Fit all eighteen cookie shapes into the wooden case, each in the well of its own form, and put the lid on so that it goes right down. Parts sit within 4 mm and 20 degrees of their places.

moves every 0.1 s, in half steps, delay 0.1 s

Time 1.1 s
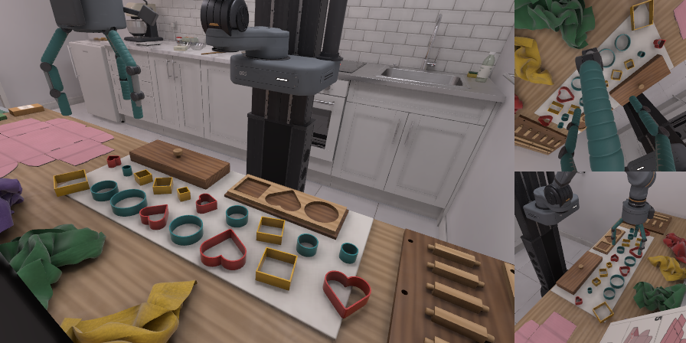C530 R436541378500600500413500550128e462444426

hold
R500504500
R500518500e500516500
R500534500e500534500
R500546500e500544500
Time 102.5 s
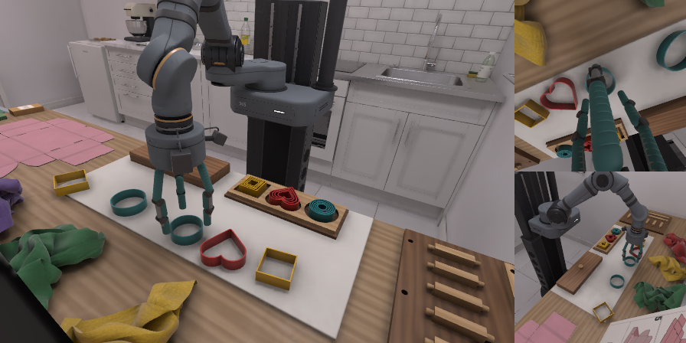C530 R469594365501600500401501517079e474482409

R500524500
R500518500
R500512500
hold
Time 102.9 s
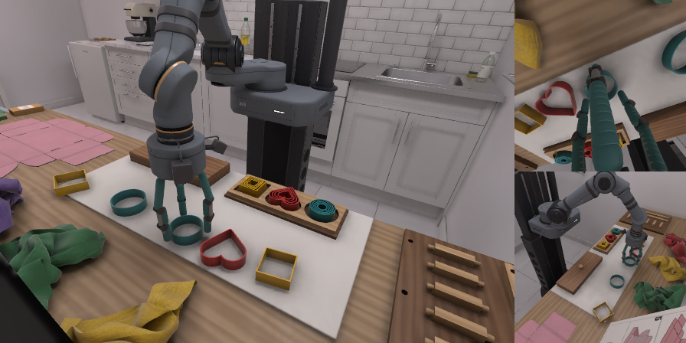C530 R469598365501600500401501517079e473484408

hold
R500500500500500500488
hold
hold
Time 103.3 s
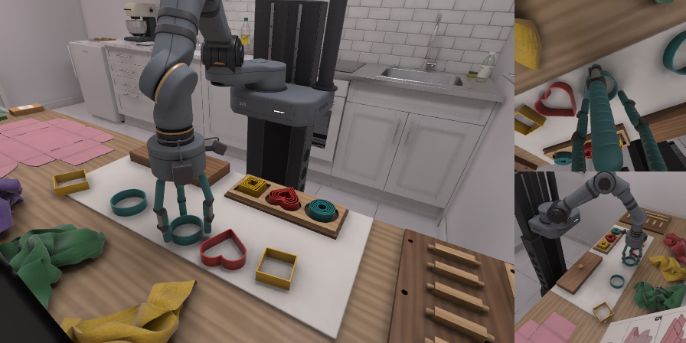C530 R469599365501600500401501517075e473484407

hold
hold
hold
R500494500500500500496
R500472500
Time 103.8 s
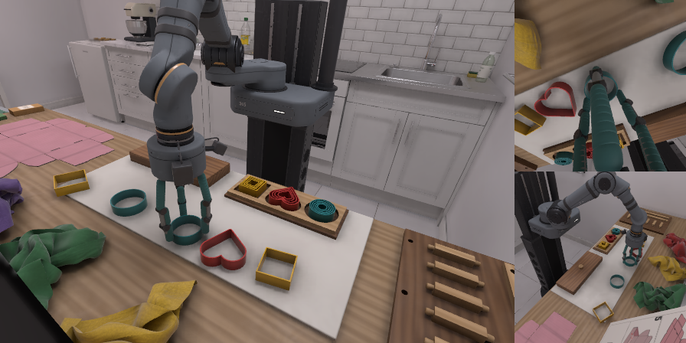C530 R469599365501600500401501517069e473484408

R506450502
R532438508
R562442517
R586460521
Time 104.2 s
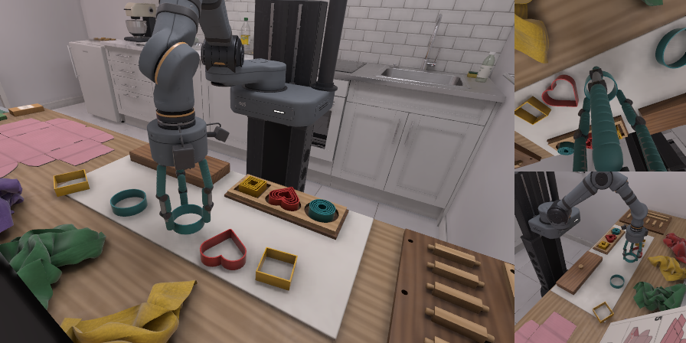C530 R474588366501600499401501517068e478476413

R600482523
R604496524e554490513
R606500524
R604500526
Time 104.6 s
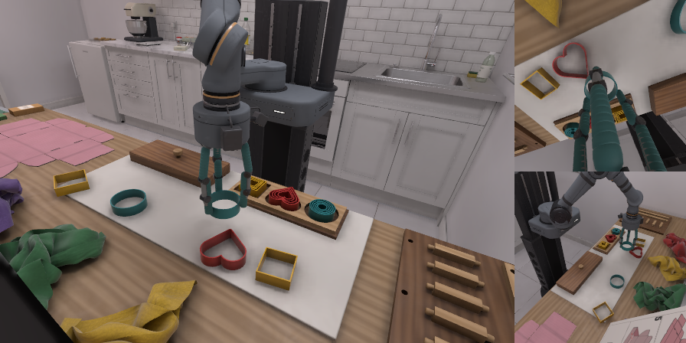C530 R495584370500600499401500517068e490472416

R606500526
R604500524
R604500526
R604500526
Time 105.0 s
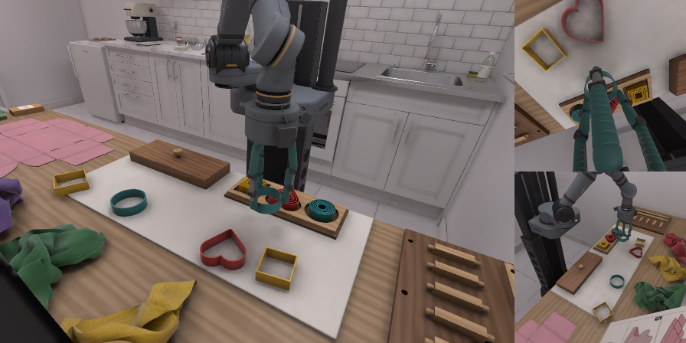C530 R517584376500600500401500517068e502471418

R602502523
R598506521
R588510519
R564520515
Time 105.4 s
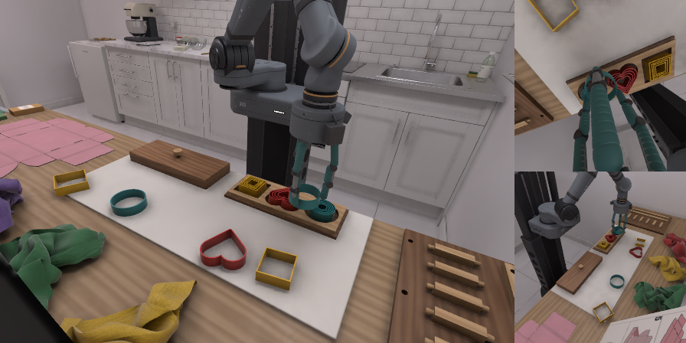C530 R539585381500600500401500517068e515472418

R538526511
R518518504
hold
hold
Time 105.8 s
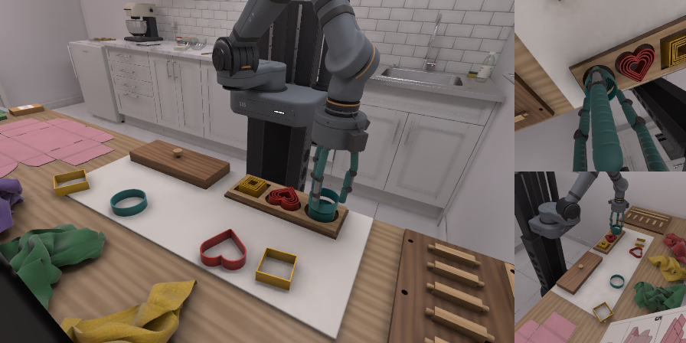C530 R547589383501600500401501517068e520474417

hold
hold
R498504500
R498510500
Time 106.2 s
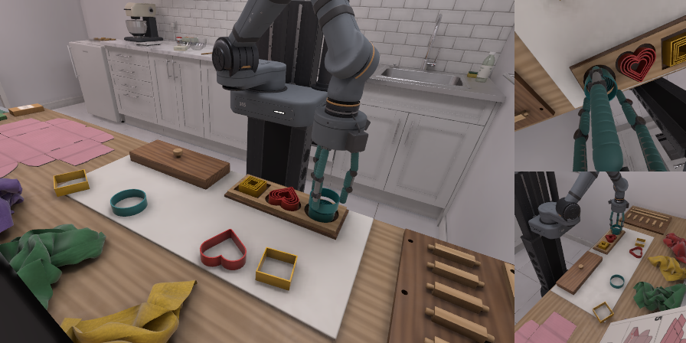C530 R546589383501600500401501517068e520474416

R500518500
R500526500
R500528500
R498524500
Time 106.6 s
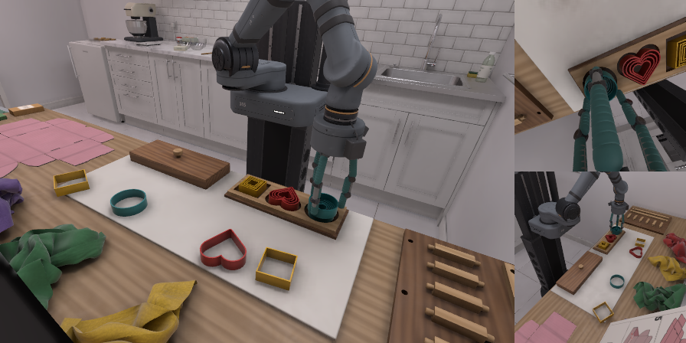C530 R546594383501600500401501517068e521477414

R500516500
R500510500502500500510
R500504500502500500507
hold
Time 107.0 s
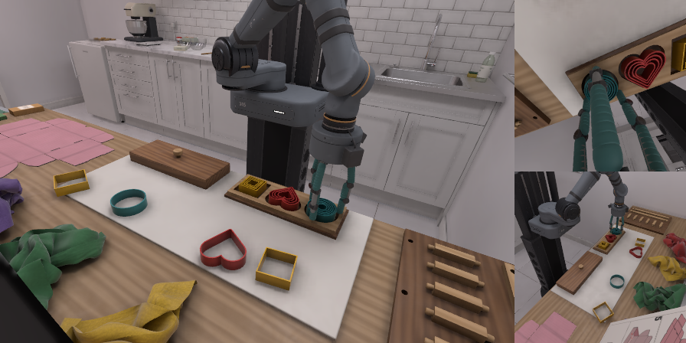C530 R546597382501600501401501517074e522479413

hold
hold
hold
R500476500
R496452496
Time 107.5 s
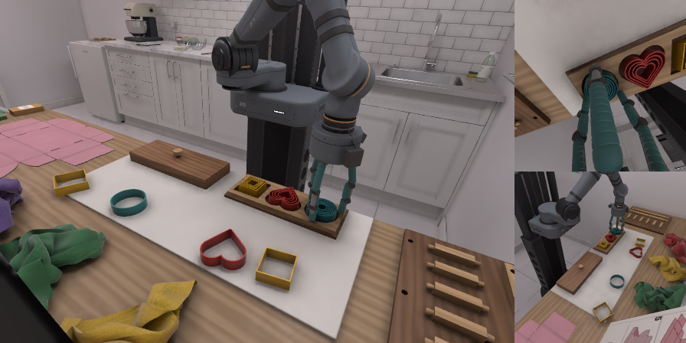C530 R546596383501600501401501517076e521477414

R472448484500504500500
R444460467500510500530
R423476455500516500500
R415490451500520500500
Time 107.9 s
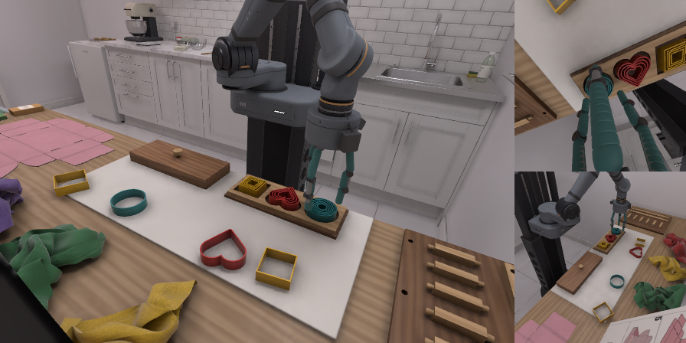C530 R538586378501600500402501521080e513473415

R411500449500522500500
R411502447500524502500
R409500449500524502500
R411500449498524502500
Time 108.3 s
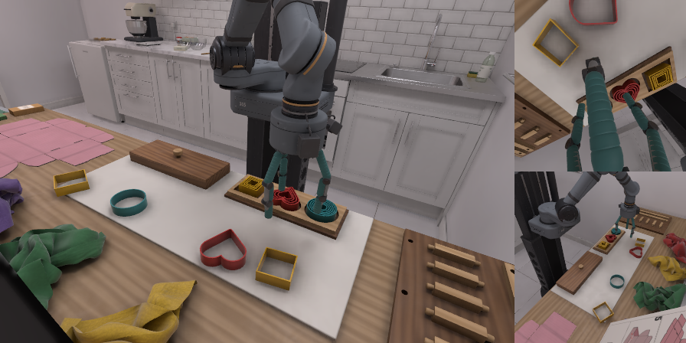C530 R519586367501600501407501538106e502475409

R411502447498524500500
R413506449498522500500
R419516453498522502500
R431526459498522502500
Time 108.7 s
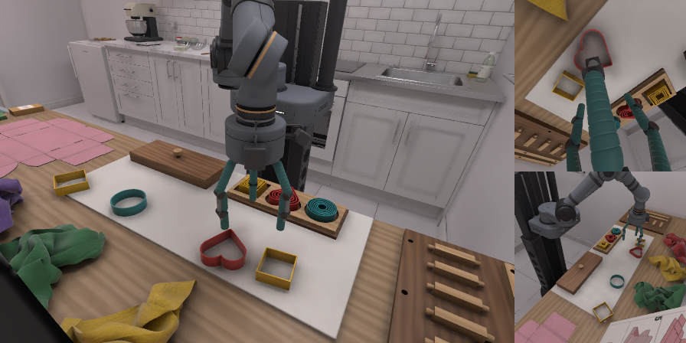C530 R500586356501600500415501553106e492480404

R456534473498520502500
R478536486498514502500
R494524496500508502500
R498508498
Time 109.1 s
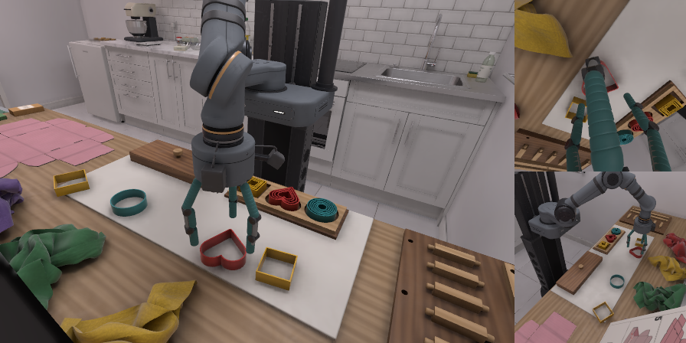C530 R491593351501600500423501563106e489486399

R500500500498500500500
hold
hold
R500508500e496510500
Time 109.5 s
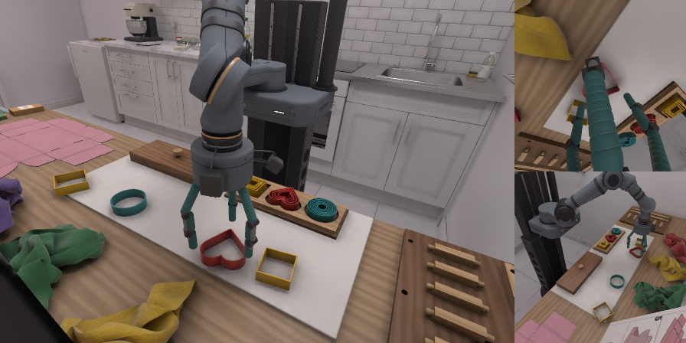C530 R491594351501600499423501564106e489485399

R500518500
R498524500
R500524500
R500518500
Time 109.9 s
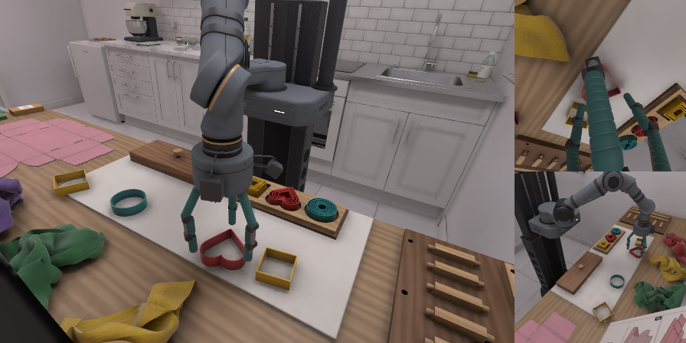C530 R491598351500600499423501564106e488488398

R500512500
hold
hold
R500500500500500500488
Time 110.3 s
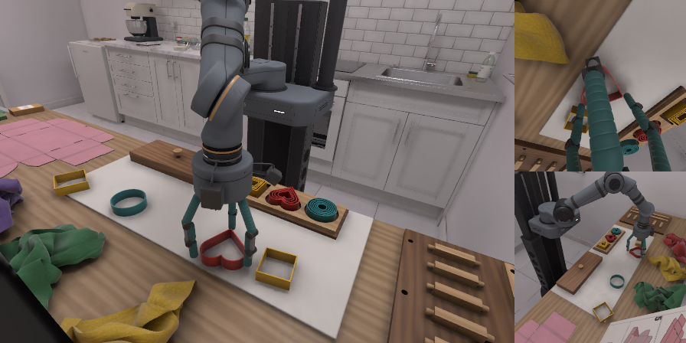C530 R491600351500600499423501564106e488489398

hold
hold
hold
hold
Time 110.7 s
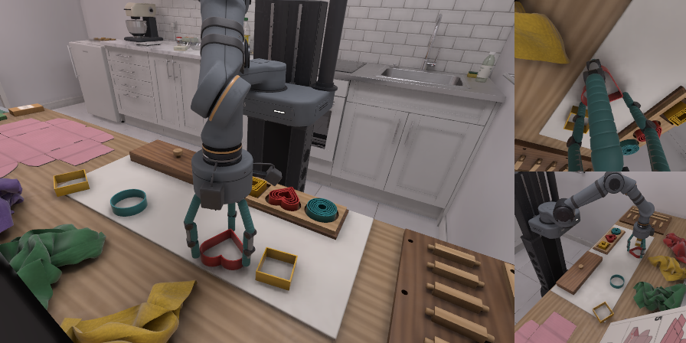C530 R491600351500600499423501564097e488489398

hold
R500500500500500500494
hold
hold
hold
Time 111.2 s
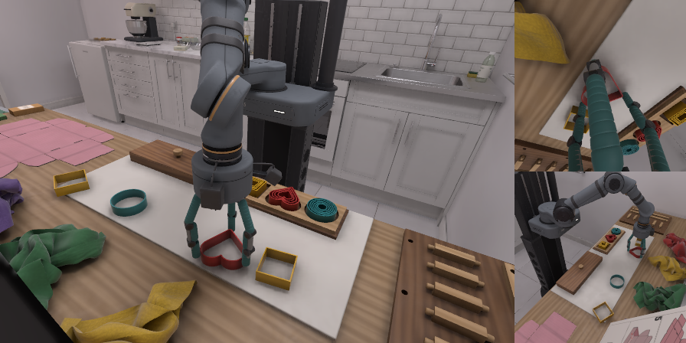C530 R491600351500600499423501564096e488489398

hold
R500474500
R504448504
R520436524500504500506
R537440549500510500500
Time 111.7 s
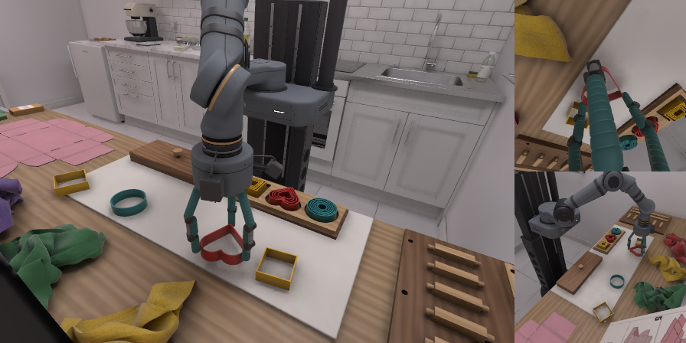C530 R492593352501600499423501564096e489483402

R553460567502516500500
R561480577502518500500
R565496581502518500500
R565500583502518498500
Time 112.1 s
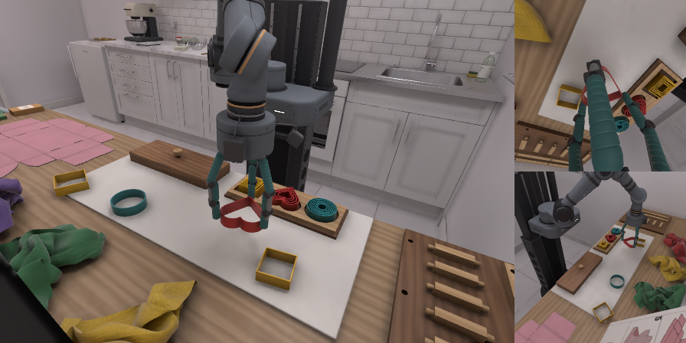C530 R503585366500600498431502573096e495473414

R565500583502518498500
R565500583502518500500
R561506577502516500500
R555512569502516498500
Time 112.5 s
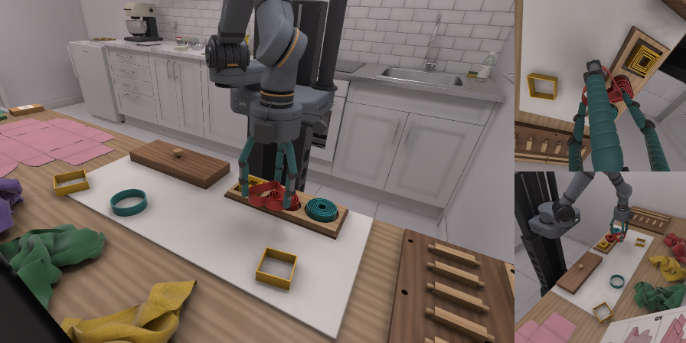C530 R518585384500600498441502581096e502468423

R539520551502516498500
R524524530500512500500
R512518514500506500500
hold
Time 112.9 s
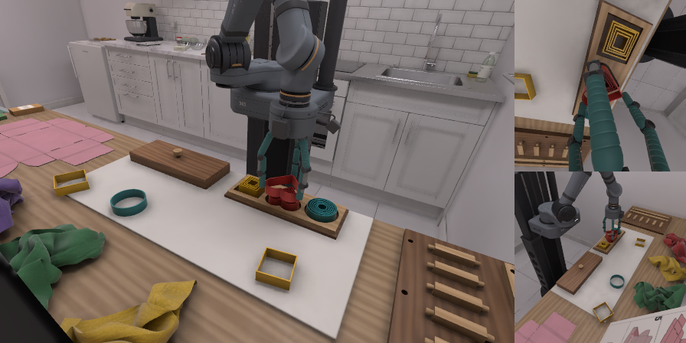C530 R525590393500600498450502586096e507468424

hold
hold
R500500500500502498500
R500502498502502496500
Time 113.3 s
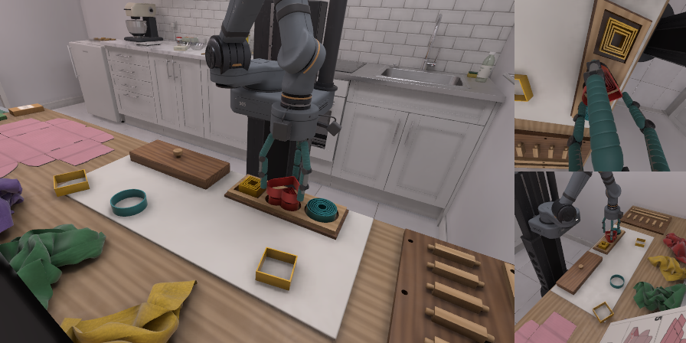C530 R525590393500600498450502587096e506468424

R498506498502500494500
R498508498
R500508500
R502508500e500508500
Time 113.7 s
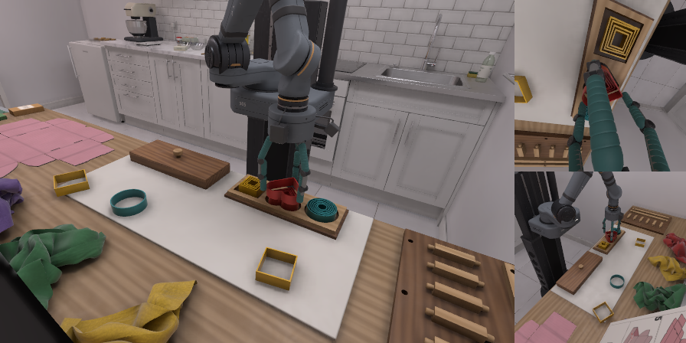C530 R525591393503600499451502587095e505469423

R500508500
R498508502
R500508500
R500510500
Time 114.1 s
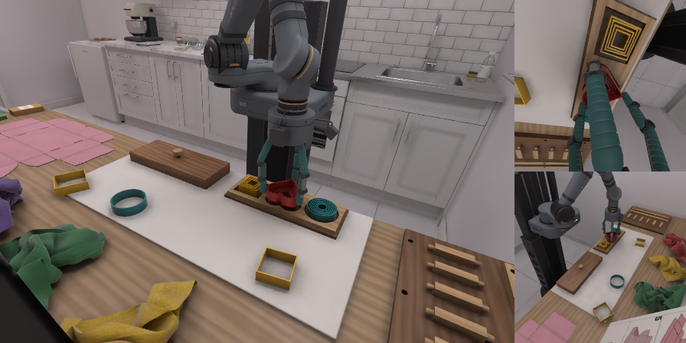C530 R525593393503600499450502587095e506471423

R500508500
R500508502
R500506502
R500506500
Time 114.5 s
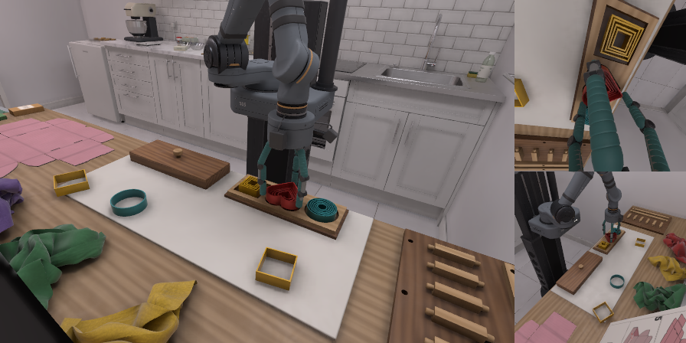C530 R525595393503600499450502587095e506472422

R500506500
R500506500
R500508500
R500510500
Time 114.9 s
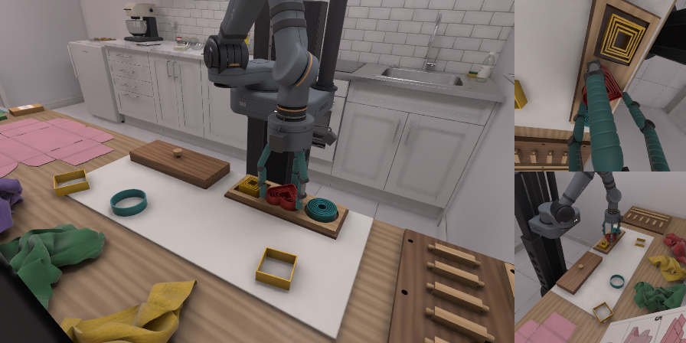C530 R525596393503600499451502587095e507473421

R500510500
hold
R500500500
hold
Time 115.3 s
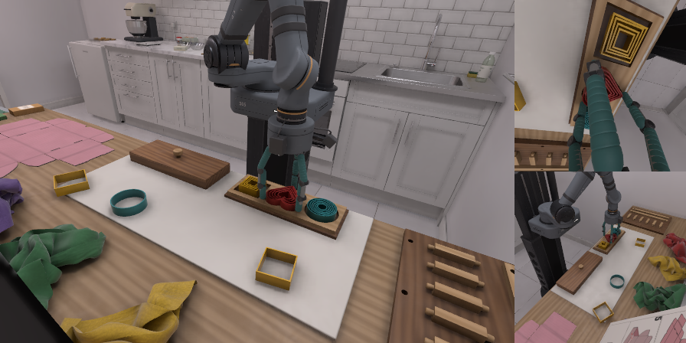C530 R525597393503600499450502587095e507473420

hold
hold
hold
hold
R500500500500500500510
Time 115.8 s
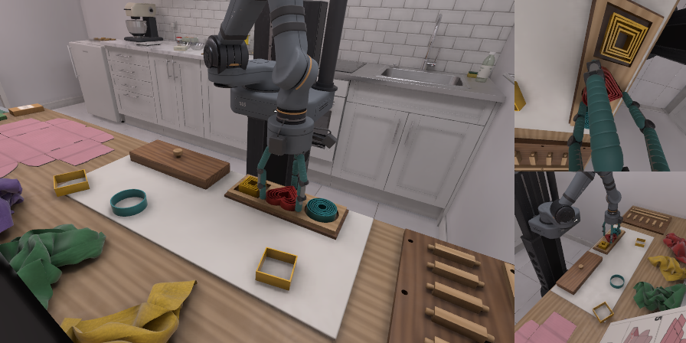C530 R525597393503600499451502587095e507473420

R500500500500500500506
hold
hold
hold
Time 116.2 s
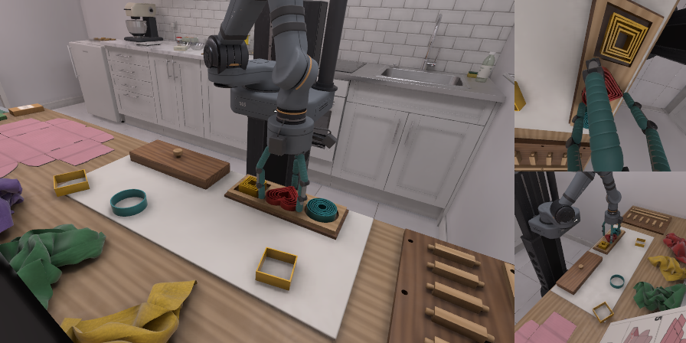C530 R525597393503600499451502587101e507473420

hold
R498472500
R490448500
R456448497500498500500
R418466495500494500487
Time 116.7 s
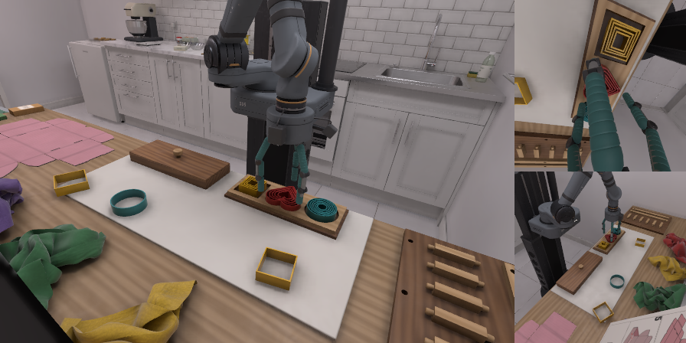C530 R521589393503600499450503587101e502468425

R394484492500492500500
R388494492500490502500
R390498494502488502500
R392500492500488502500
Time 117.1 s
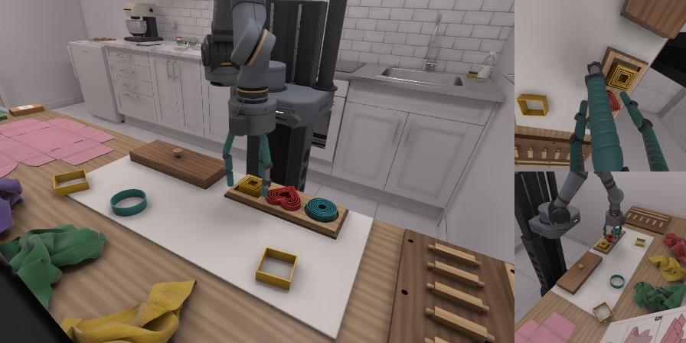C530 R498587392503600499443502582088e488467428

R390500490500488502500
R388500492500488502500
R390500492500488502500
R392500492500488504500
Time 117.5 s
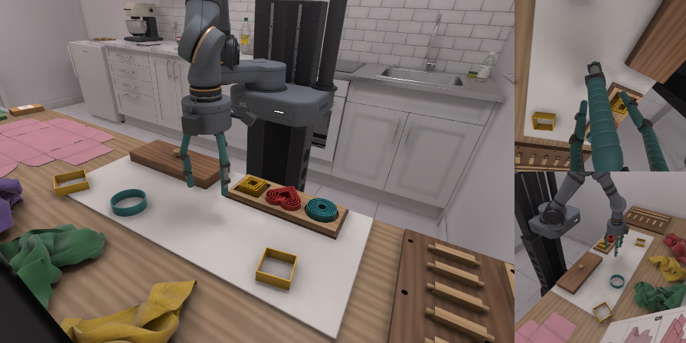C530 R474587390503600500436502577088e474468429

R392500490498488504500
R392502492498488502500
R390500492500488502500
R392502492500488504500
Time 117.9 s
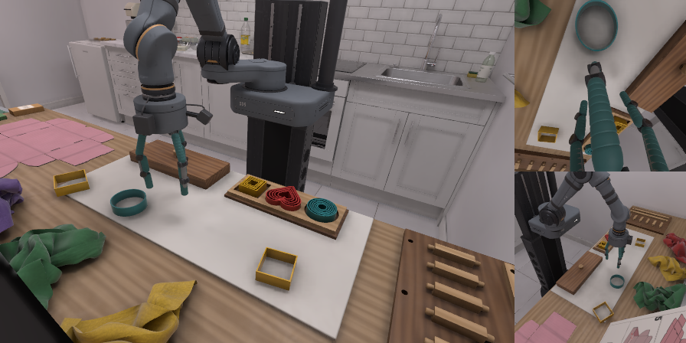C530 R451587389502600500429502571088e462472429

R398508491500490504500
R406514493500490502500
R432524495498490502500
R460530497
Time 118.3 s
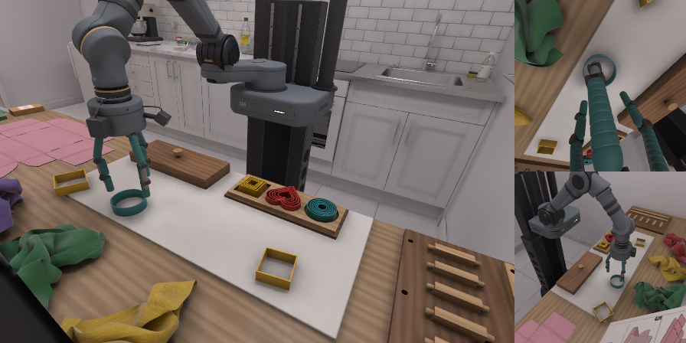C530 R431590388501600500424501565088e451477428

R484520498
R496506498500498502500
hold
hold
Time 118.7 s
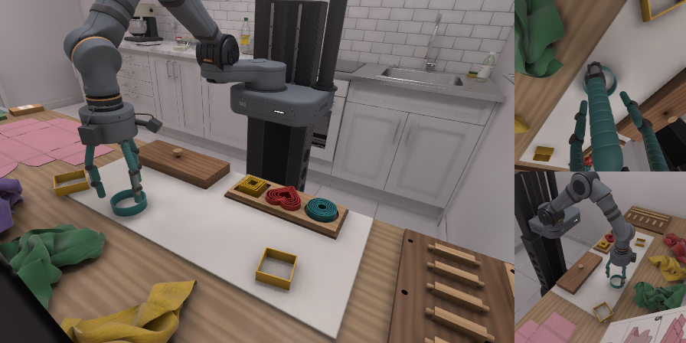C530 R429593387500600499423501564088e449479427

R502508500
R502518500
R502524500
R500524500
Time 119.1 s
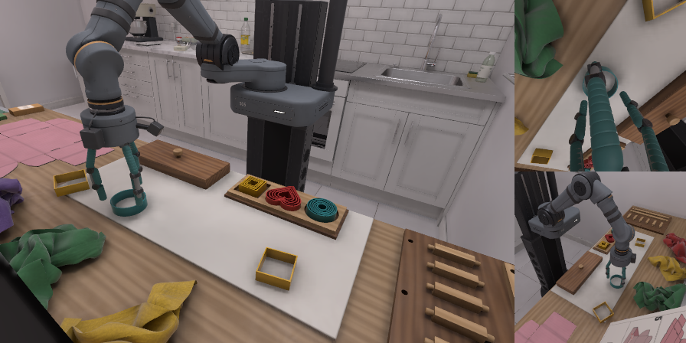C530 R430596387500600499423500564088e449481425

R500520500
R500512500
hold
R500502500
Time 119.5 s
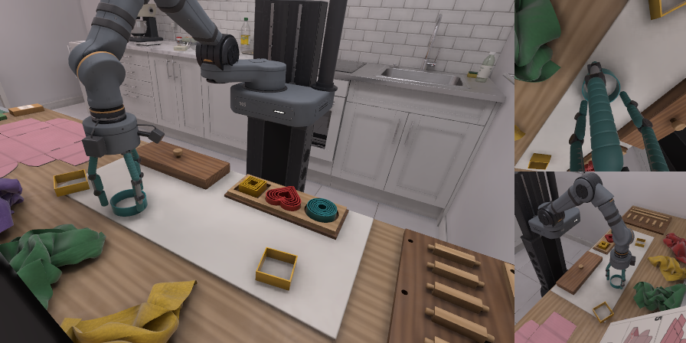C530 R429599387500600499423501564088e448482424

R500500500500500500487
R500500500
hold
hold
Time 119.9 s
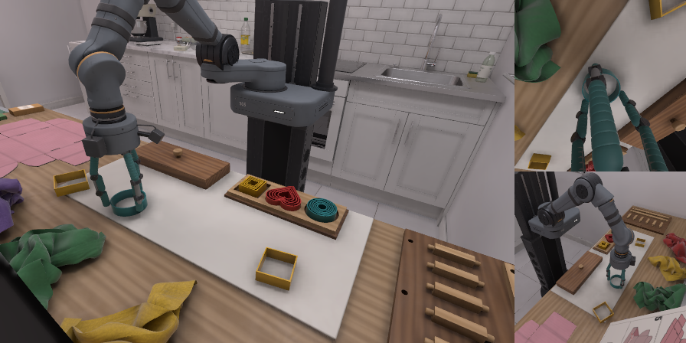C530 R429599387500600499423501564079e448483424

hold
hold
R500474500500500500496
R506446500
R534434498500498500500
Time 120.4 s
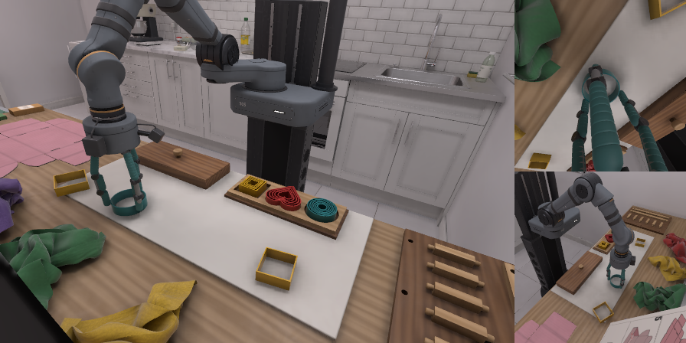C530 R429595387500600499423501564078e450479426

R568440499500494500500
R594460495502490500500
R604482496502488500500e556480505
R608496496502486498500
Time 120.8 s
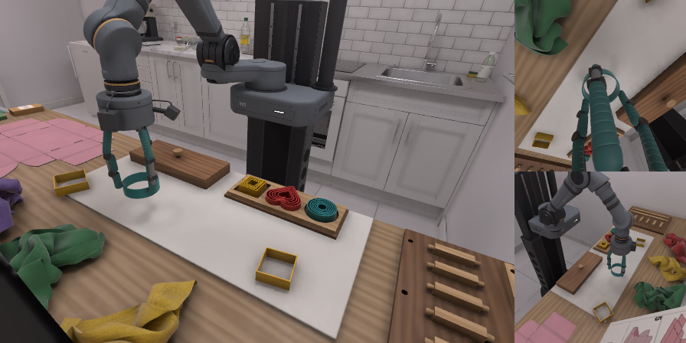C530 R445584387500600499420500560077e461471429

R610500500500486498500
R610500498500486498500
R610500496502486498500
R608500496502486498500
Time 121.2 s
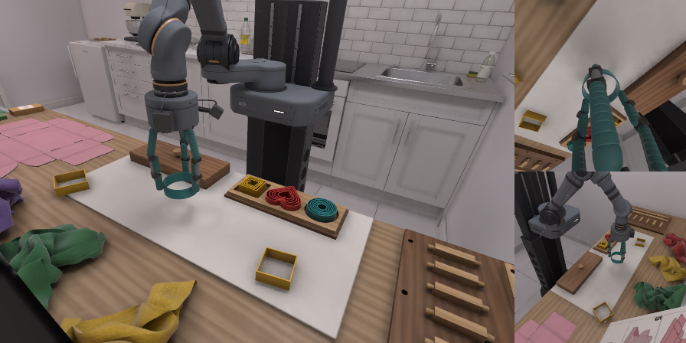C530 R468584386500600499414500551077e474469428

R610500496500486498500
R610500496500486498500
R610500498500486498500
R610500496500484498500
